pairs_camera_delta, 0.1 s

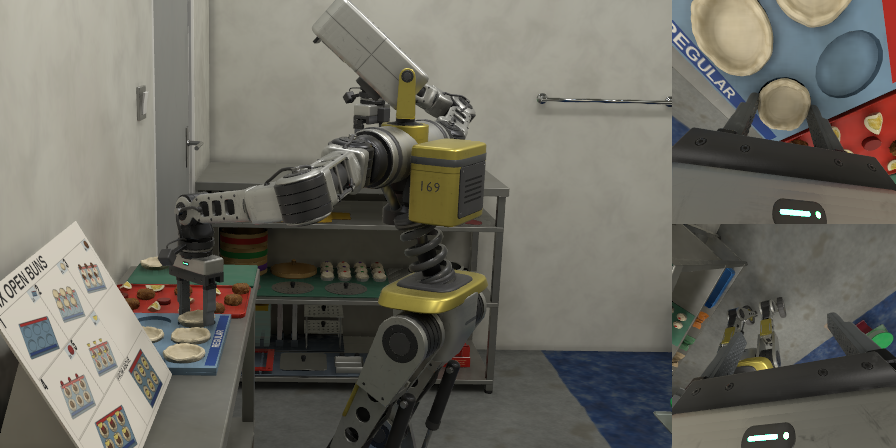R 90 -191 2280, -3 98 21, 52 -17 84, 110. L -271 176 1699, -3 98 21, -73 -16 67, 65. Camera 1429, 3 -98 -21

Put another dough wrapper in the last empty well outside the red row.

R: position x=+0 y=+0 z=+0 | L: position x=+0 y=+3 z=+1 rotation rx=-0.1 ry=+0.6 rz=-0.4 grip=+20
